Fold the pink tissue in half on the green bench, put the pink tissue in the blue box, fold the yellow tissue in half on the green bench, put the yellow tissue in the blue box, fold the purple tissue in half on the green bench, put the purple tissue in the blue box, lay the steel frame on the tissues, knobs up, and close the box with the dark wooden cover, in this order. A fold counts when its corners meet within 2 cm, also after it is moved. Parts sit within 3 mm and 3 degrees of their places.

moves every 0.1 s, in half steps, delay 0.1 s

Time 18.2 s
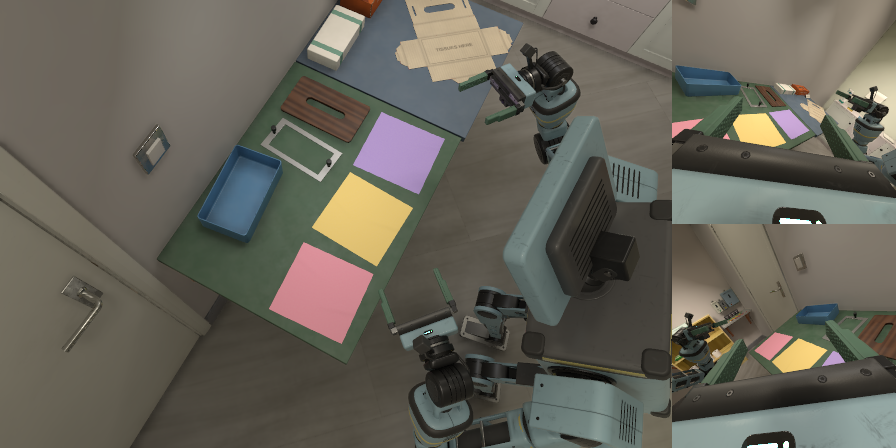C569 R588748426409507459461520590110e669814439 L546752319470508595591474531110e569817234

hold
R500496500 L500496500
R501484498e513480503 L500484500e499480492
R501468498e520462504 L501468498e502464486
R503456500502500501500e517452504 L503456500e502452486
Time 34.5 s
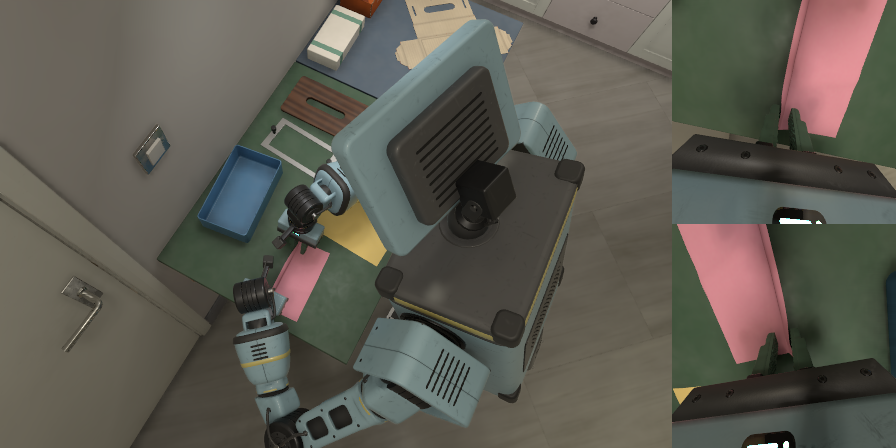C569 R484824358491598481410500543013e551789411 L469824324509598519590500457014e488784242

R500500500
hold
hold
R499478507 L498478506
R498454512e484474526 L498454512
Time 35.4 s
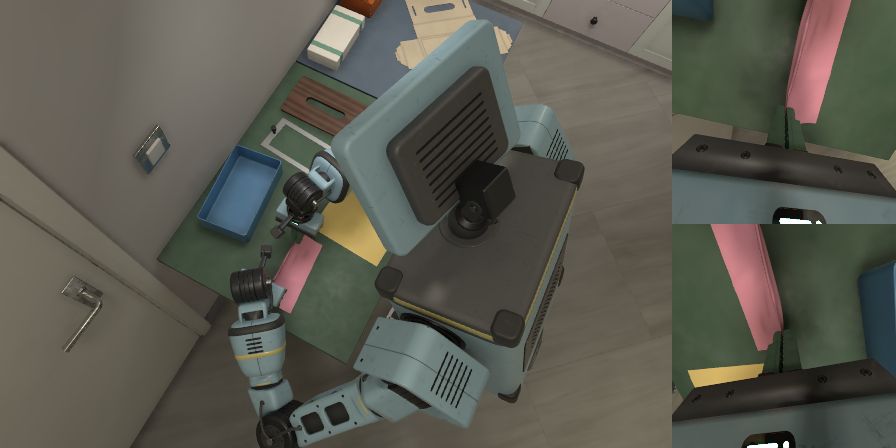C569 R484811362491598482410499543002e546780418 L468811328509598519590500457002e482780246

R492442563502498504500e499452554 L496442561502498504500e451452553
R488456583502496507500 L495456581503496505500e456458568
R487472596502494507500 L494472594505494507500e469472581
R485482602504494508500 L492482600505494509500
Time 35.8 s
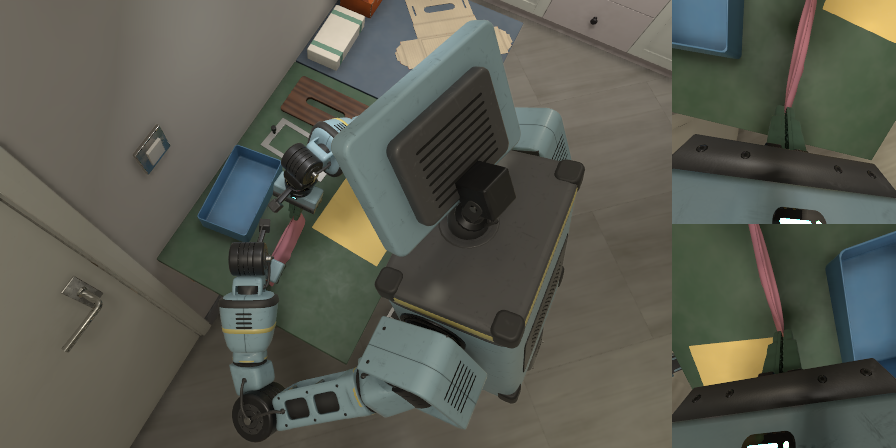C569 R482798374488598482409497542002e546770429 L467798340506598520591503458002e471770257

R485492602504494508500 L492490600504494508500
R486492598505494509500 L494490594504494508500
R489492579505496507500 L497492576504494508500
R492494553503496505500 L496494551503496505500
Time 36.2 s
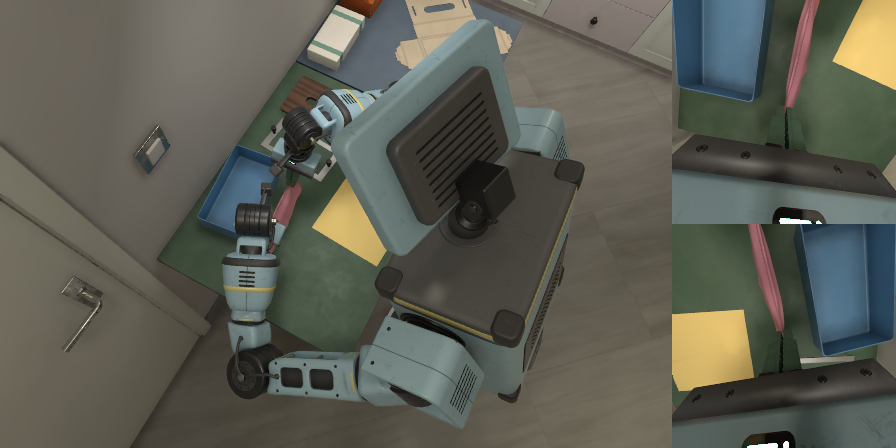C569 R479795396483597484408490537002e553766440 L466795361500598522592509462002e469767276

R497496526 L498498524503498503500
L499500507
L500500500
hold
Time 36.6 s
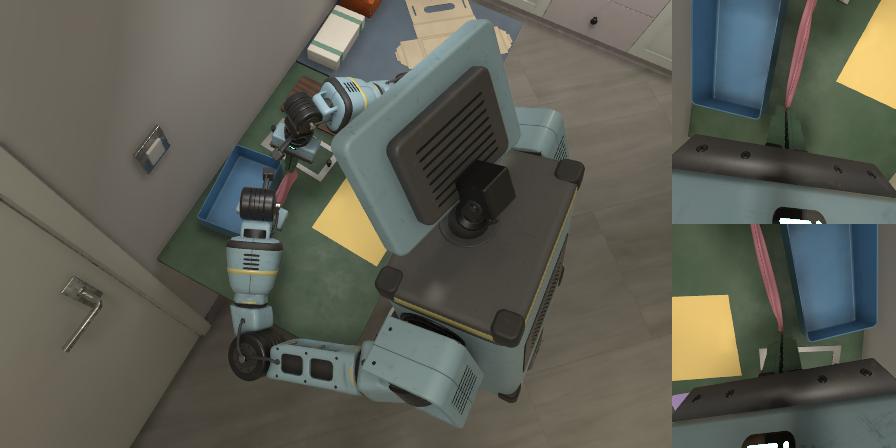C569 R478794404481597485407488535002e556764443 L465795368497597524593512464002e469766282

hold
hold
hold
hold
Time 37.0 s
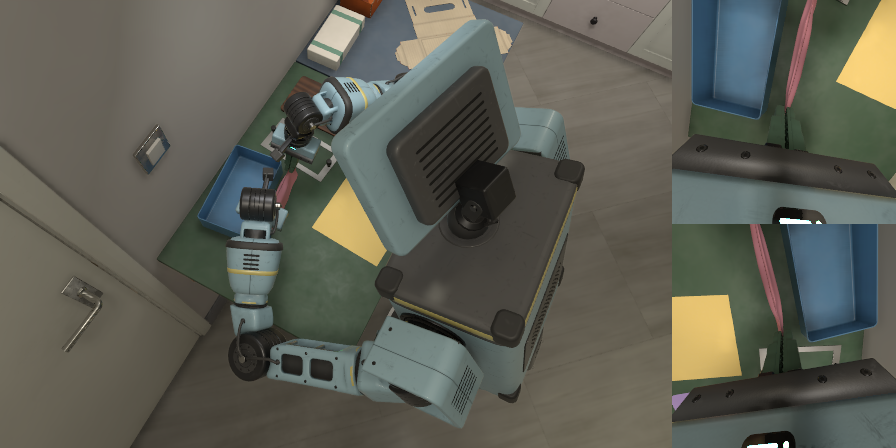C569 R478794403481597485407488536002e555764443 L465794368497597524593512464002e469766282

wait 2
R477508509502500504500 L477508509501500506500
R452516517502500510500 L452516517504500511500
R433522525504500514500 L433522525505500512500
R426526529506500515500 L426526529507500514500
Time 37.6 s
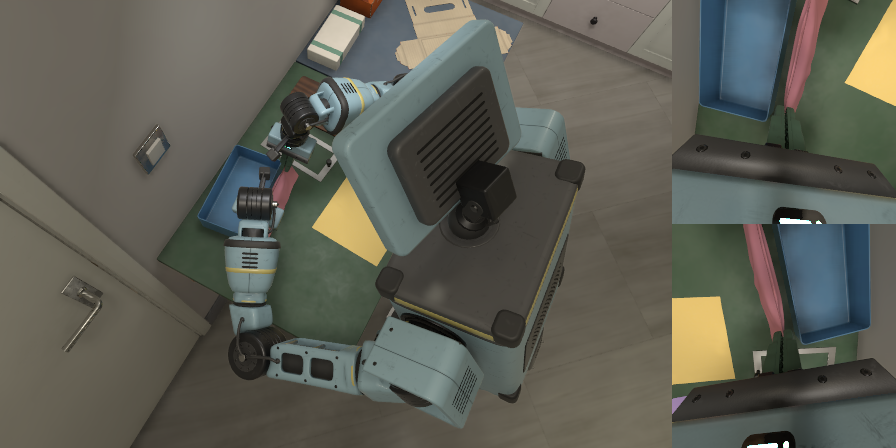C569 R473796405479597486408485535002e554764441 L461796370493597525592516464002e469765283

R429528529505500512500 L430528528505500512500
R437532526504500508500 L437530526
R442536522 L442536522502500504500
R448540519 L449540520
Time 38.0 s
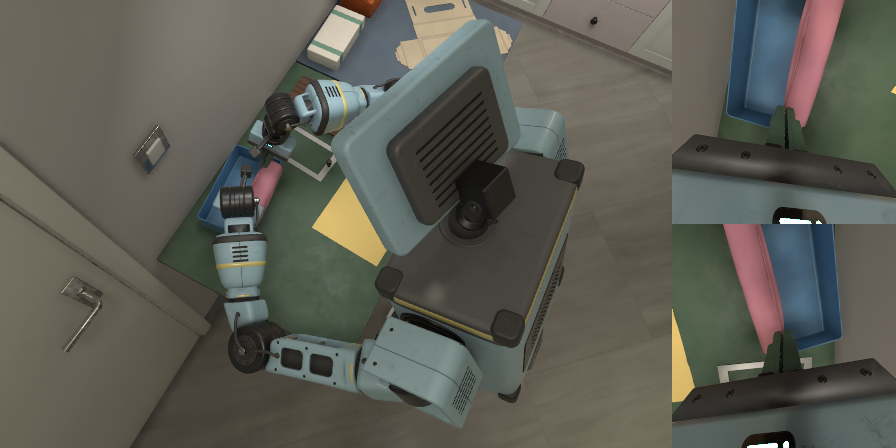C569 R459802411471595489409477535002e548763437 L446802376486595528591523465002e469764286

R453542518 L455542517
R457542517 L460542516
R466540513 L466542513
R473538511 L473538511
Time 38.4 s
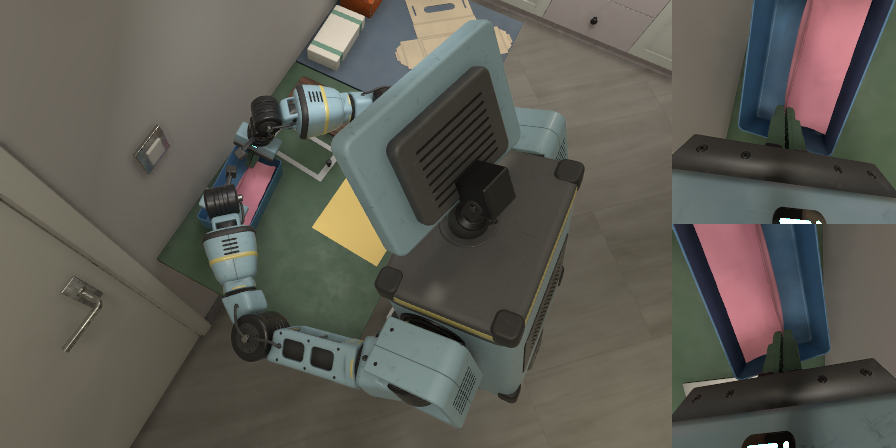C569 R448811415471595489409476535002e541762430 L436811380486595528591524465002e470764292

R477538509 L478536508
R482534506500500500518 L484534507500500500518
R492520504 L489522504
R496506502
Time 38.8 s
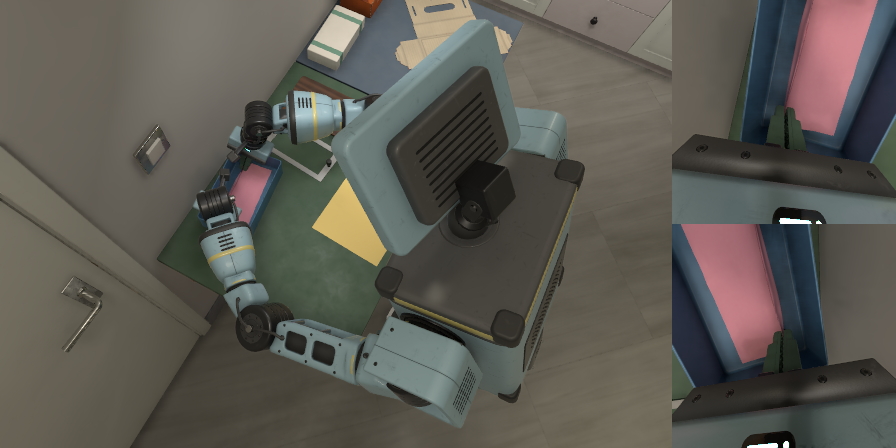C569 R443819417471595489409476534003e537762424 L431819381486595528591524465009e472765297

hold
hold
hold
hold
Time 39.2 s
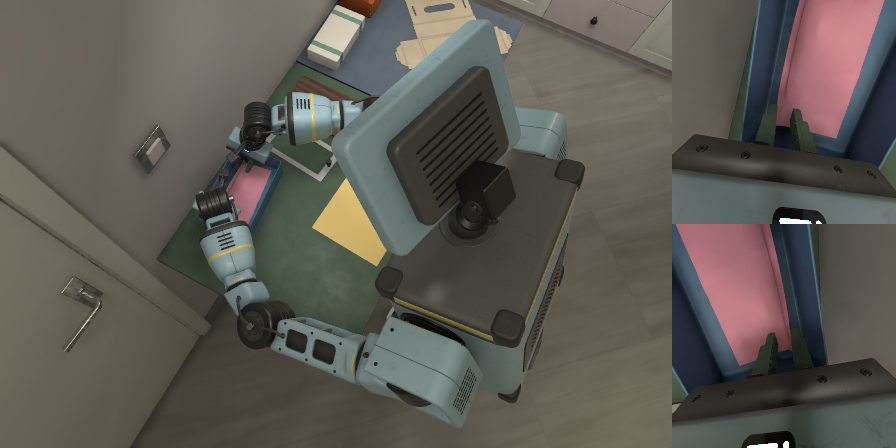C569 R443820417471595489409476534020e536762423 L430820382486595528591524465020e472765297

R506474499 L504474498
R510446498498500499500 L510446498498500499500
R517418496497500497500 L517418496500500497500e486480488
R529410490494500495500e516484531 L528410492501502493500
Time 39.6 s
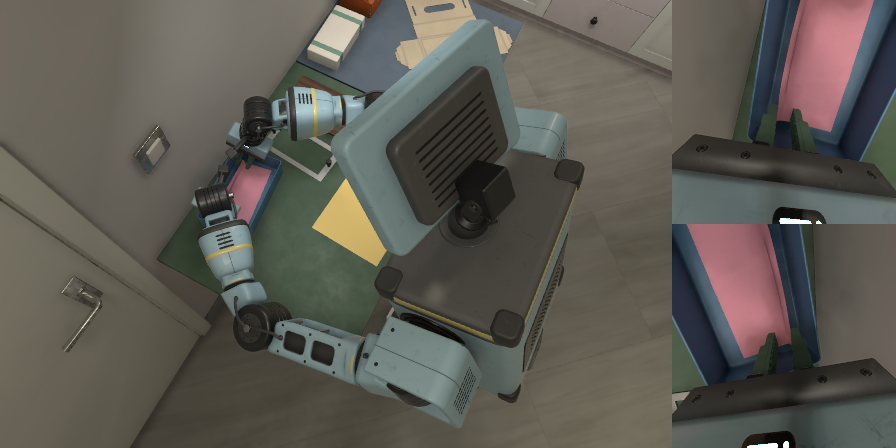C569 R444812416471595488409477535020e537761426 L432812381486595528591523465020e471763296

R554420488486502498500 L549422488509506486500
R582448485476502501500 L574446486517510480500
R604476485467502502500 L591476485522512477500
R608494483465502502500 L597494487525512476500
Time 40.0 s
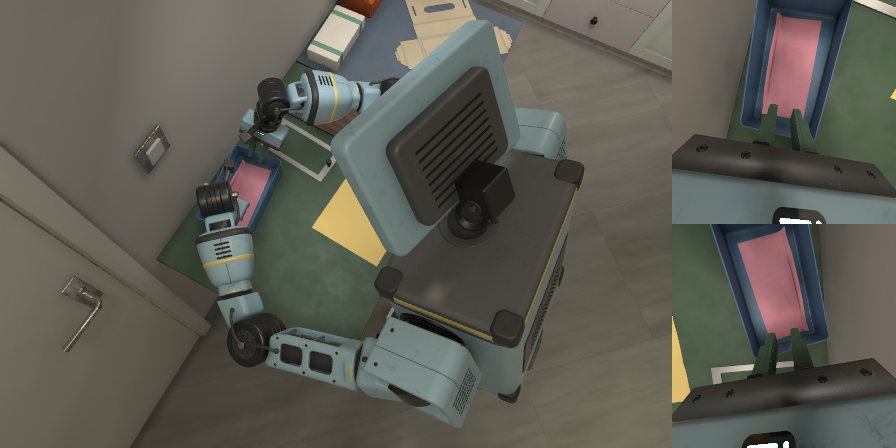C569 R458798414471593477409482538020e546761436 L444798379498593536591517462020e468762289

R610506480466504503500 L598508485525512476500
R609510479468504504506 L599512484525512476506
R610514480471502504500 L599516484522510480500
R608520480473502504500e617534519 L599518484521510481500
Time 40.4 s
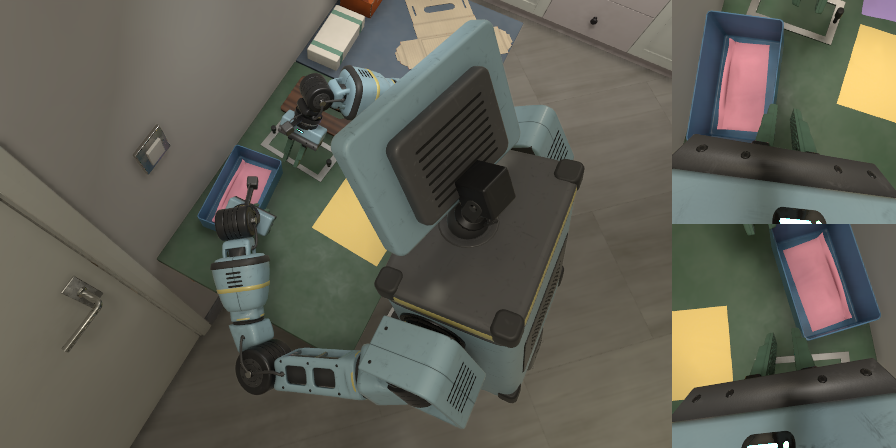C569 R481799410468584457411489544026e569771447 L465799376516584552590509457026e472773277

R605524481476502504500e618528512 L598522483520508483500
R605528481479504503500 L596528481517508486500
R603528479482504503500 L595530483514506486500
R603530479482502503500 L597532484514506486500e553546461
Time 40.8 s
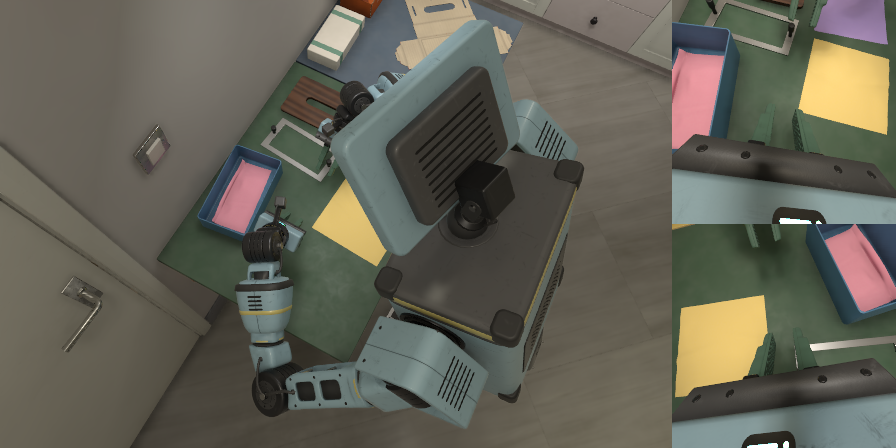C569 R504804406464575445413494548026e595777450 L486804372528574561588506453026e480783266

R603530479481502505500 L595532483514506486500
R603530479481504505500 L596530481514506486500
R600530480482504503500 L593530482516506487500
R593528482485502503500 L589528483516506487500
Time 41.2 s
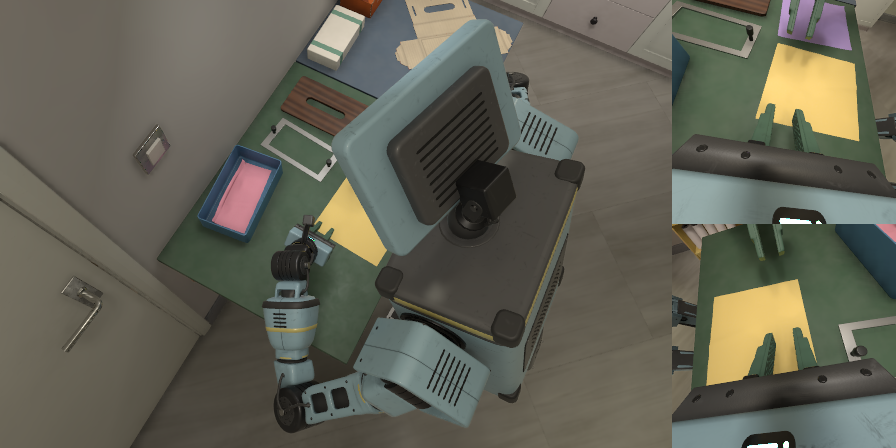C569 R526810402460566436414497551026e621771451 L506810368538563567586502450026e491792258

R571522486487500503500 L568522487512504489500
R546514492492500501500 L543514492506502492500
R524508496 L521508497503502497500
R510504498497500500500
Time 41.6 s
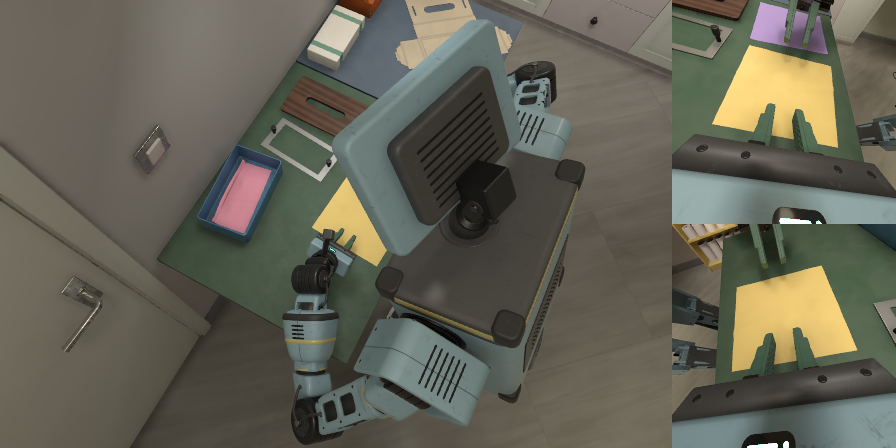C569 R539814399458560432415500552026e635761451 L519814366543555571585500448026e500797251

R503502500 L501500498
L500500500
L500500500
hold
R500504500 L500502500
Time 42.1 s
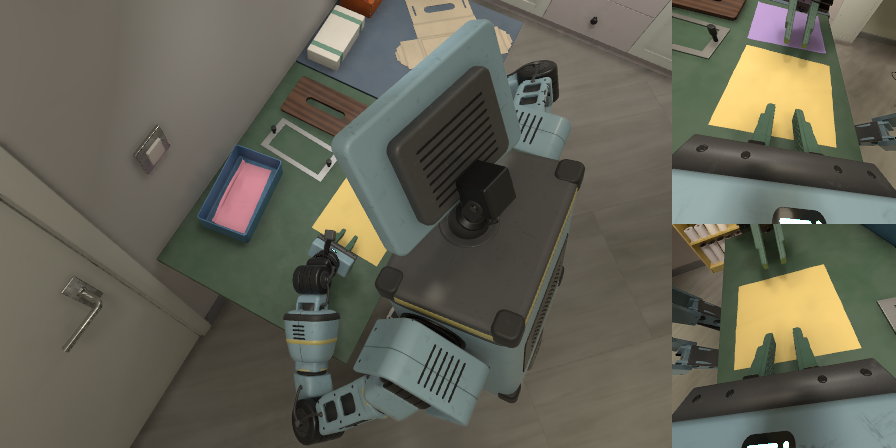C569 R540814399458559431415500552026e636760451 L520814366544555571585500447026e501797251

R500518500 L500518500
R500534503 L501534498
R500538503 L501536498
R500532503 L500532500
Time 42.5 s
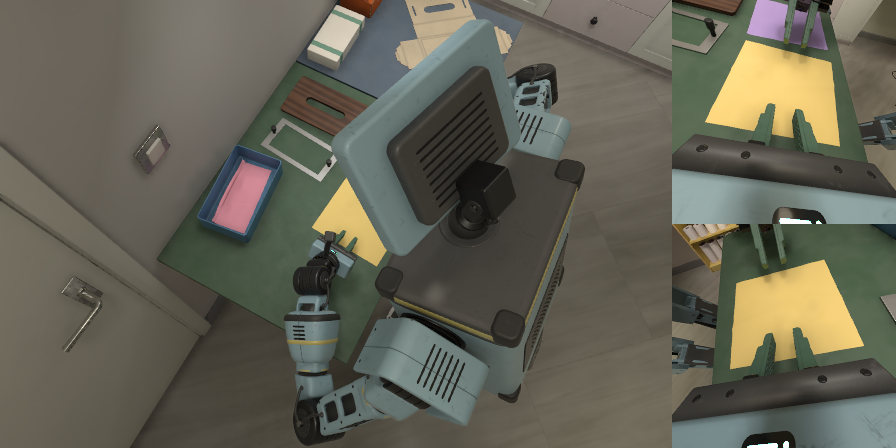C569 R540818399458559431415500552026e636763449 L520818366544555571585500447026e502798250

R502524501 L500526500
R500520500 L500520500
R500512500
hold
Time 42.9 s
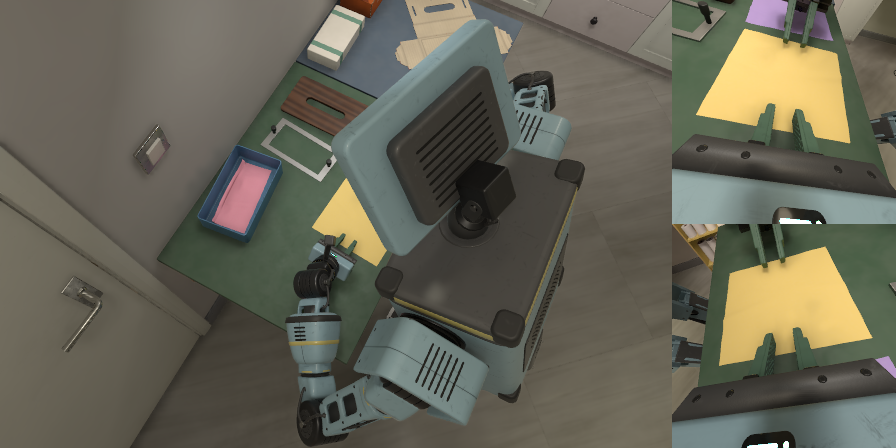C569 R540823400458559431415500552026e636766447 L520823366544555571585500447026e503798250

hold
hold
R502506501501500498495 L498506499499500502495
R502506501501500498490 L498506499499500502490
hold
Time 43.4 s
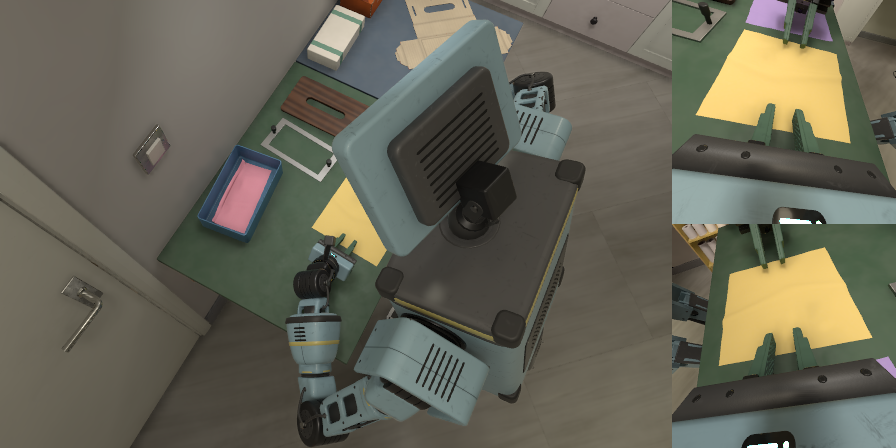C569 R540823400458559431415500552025e636766447 L520823365544555571585500448021e503798250

R500506500501500498496 L500504500499500502496
hold
R500506500501500498494 L500504500498500499494
R500506500503500500494 L500504500498500499494
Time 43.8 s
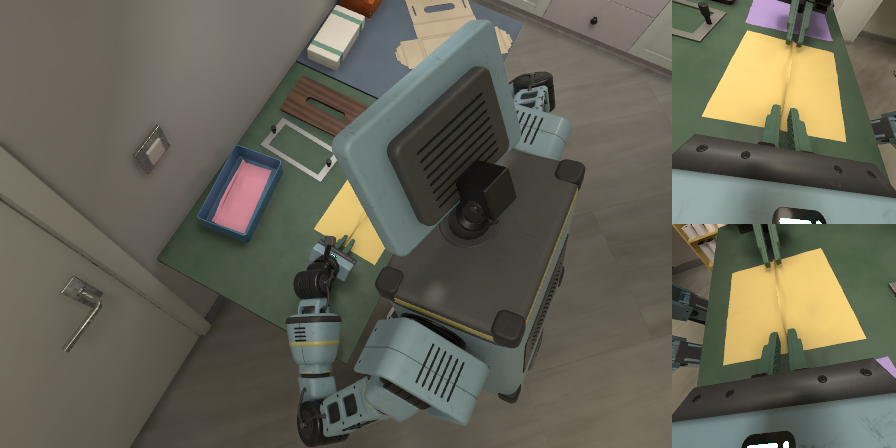C569 R540823400458559431415500552012e636766447 L520823365544555571585500448012e503798250

R501504498503500500495 L497504500499500502495
hold
hold
R502502501498500499500 L500502500
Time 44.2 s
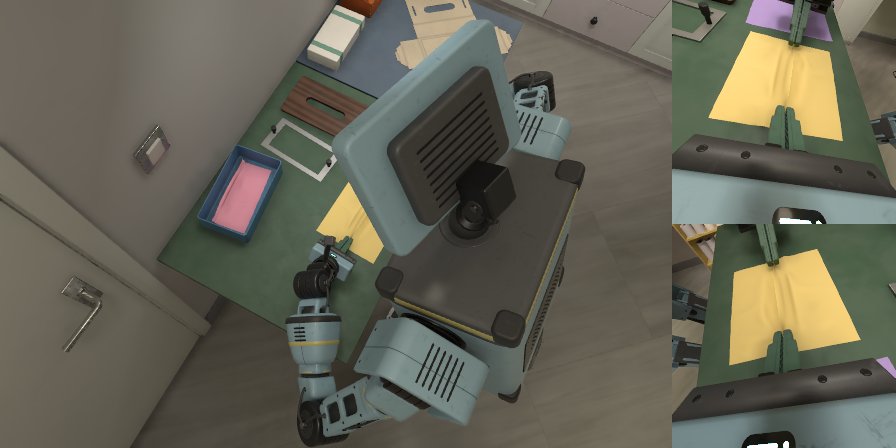C569 R540823400458559431415499552001e636766448 L520823365544555571585500448002e503798250

R502500501 L500498500
R501490498 L500488500500500500500
R501480498 L500480500
R500482500 L498484499
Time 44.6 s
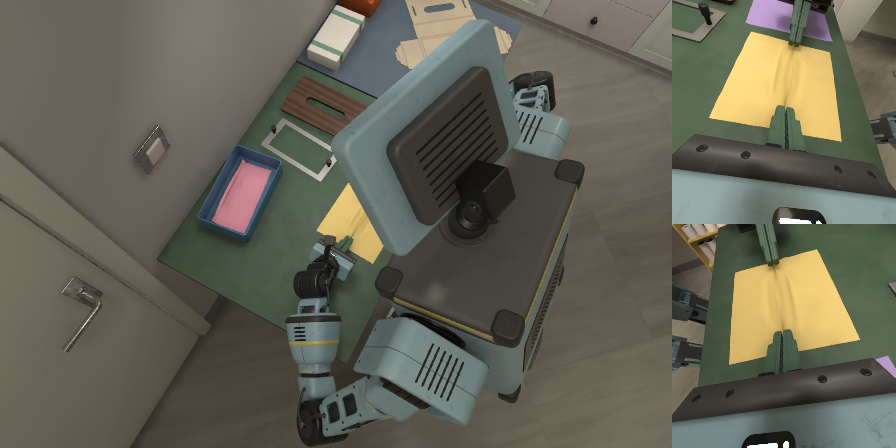C569 R540823400458559431415500552001e636766448 L520822366544555571585500447002e503798250

hold
hold
hold
hold
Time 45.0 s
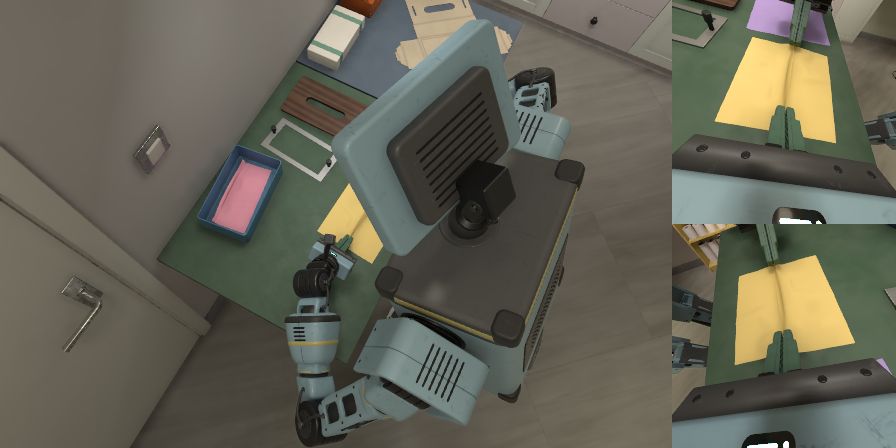C569 R540820400458559431415500552001e636764449 L520820365544555571585500448002e502798250

hold
R501474498498500496500 L503474500498500496500
R505446497496500492500 L505444497494500492500
R509424495492500485500 L509424495490500487500
R512416492488500480500 L511416493487500481500
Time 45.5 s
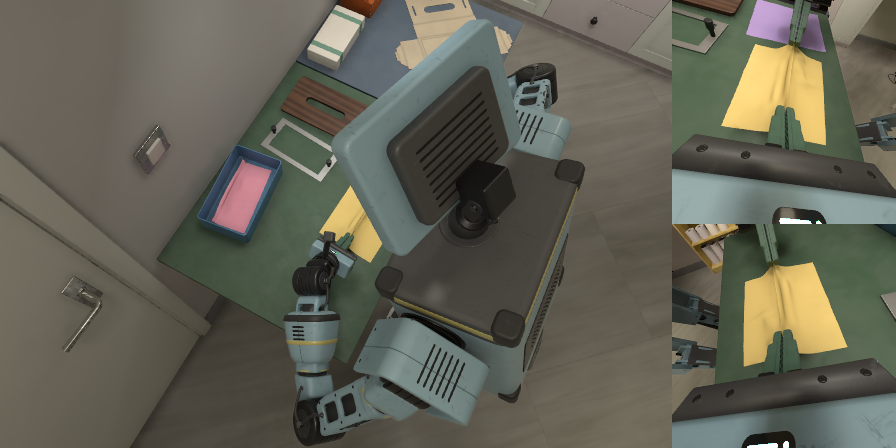C569 R540815400459559430415503552001e636760451 L520814365545555570585497448002e501797251

R512412492488500477500 L514412493485500477500
R511420493487500478500 L511418493485500477500
R499454502488500483500 L499454502490500481500
R484492510492500488500 L483492512495500488500
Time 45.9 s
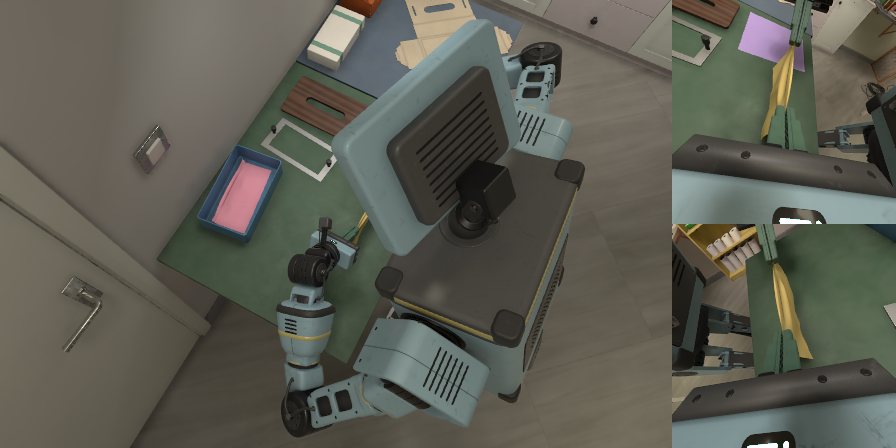C569 R543797398468559425417521552001e634749456 L523796364553554565583479449002e494794256

R473518517 L473518517
R469528518 L469528518
R462534523 L462534523
R456538528500500503500 L457538527
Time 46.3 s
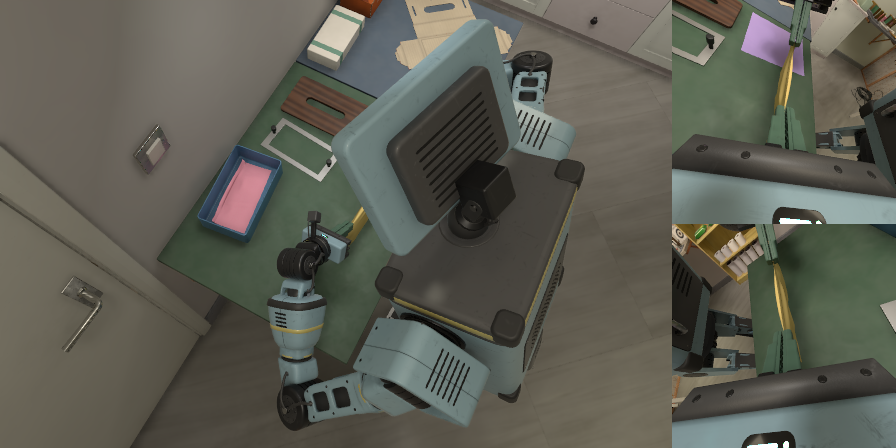C569 R538798401471557423418527551001e630758454 L518798367556553563582473450002e493794259

R453540531503500505500 L452540530502500504500
R452542530505500507500 L450542531505500509500
R450544531508500512500 L452544530507500514500
R452548530510500516500 L453546528510500516500
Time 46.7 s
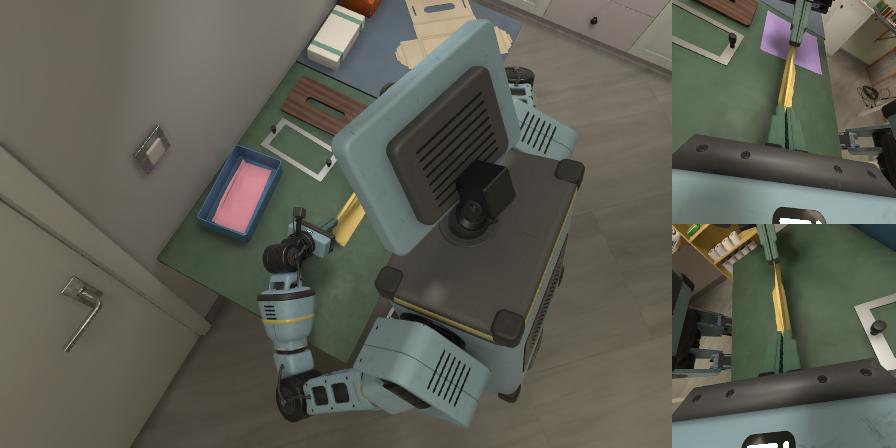C569 R528806407470558424417523551001e622769452 L508806373555553564583477449002e492794264

R457546527512502517500 L458546525512500517500
R465544523512502517500 L464546522510500519500
R473540519512500517500 L470542517510500519500
R478536513510500516519 L477534512510498516519
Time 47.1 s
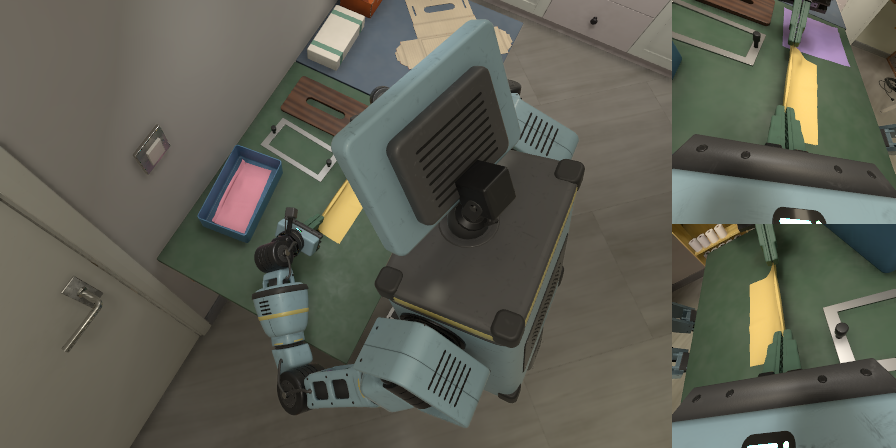C569 R519816413463559428415509552001e616776448 L499816378548555568584491447002e492794267

R486522507507502511500 L488520508505498509500
L496506502
L500500500
R502500501501500498506 L501500498500500500505
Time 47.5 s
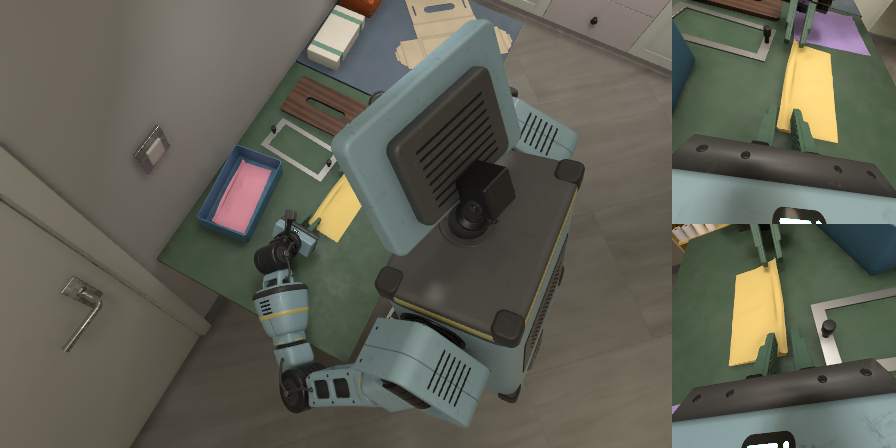C569 R516821414457559432415500553020e616779447 L496821380544555571585500448021e493795268

R500500500505500497500 L502500501495500503500
R498500499511500493500 L500500503488500508500
R498500499519500487500 L500500503480500512500
R498500499524500484500 L500500503473500517500
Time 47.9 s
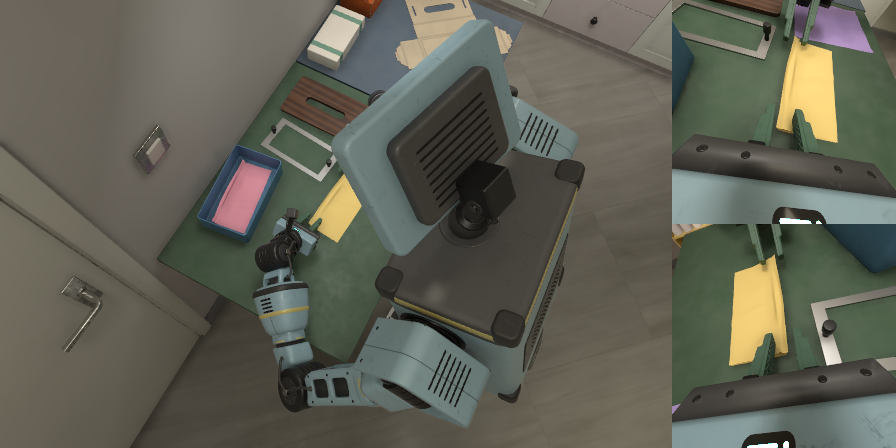C569 R516821414459563434415500553026e615778447 L496821380542559569585500448026e492794269

R498498499528500482500 L500498503469500518500
R498498499528500482500 L500498503469500518500
R498498499528500482500 L500498503469500518500
R498500499530500483500 L502498501469500518500
